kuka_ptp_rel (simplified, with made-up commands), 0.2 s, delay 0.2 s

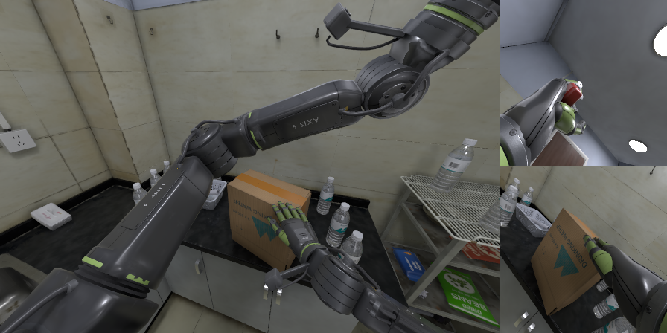R joints 58 16 -72 119 13 -71 54, 444 115 1038, 37 29 -88, 69 55 47, 29, tips 55 104 74, 27 144 97, 4 153 102, -17 145 97, -40 123 85. L joints 109 11 -72 83 -93 -43 -73, 337 -88 1642, -72 -40 57, -68 24 -69, 9, tips -3 -24 121, 22 -57 73, 12 -38 64, -8 -35 63, -20 -33 62. Torso joints 467. Base. Head 29 28. Camera 103 43 1464, 77 42 -47, 48 -88 0

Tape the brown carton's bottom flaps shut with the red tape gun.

R: PTP_REL {A1 -0.15, A2 0.02, A3 -0.11, A4 -0.08, A5 -0.19, A6 0.15, A7 0.02}
R: GRIP(14.3)
R: SET_ring({ring_x -0.2, ring_y 1.4, ring_z -0.5})
L: PTP_REL {A1 -2.59, A2 -0.10, A3 1.98, A4 1.52, A5 5.81, A6 1.32, A7 2.64}
L: GRIP(8.1)
SET_torso({t1 1.4})
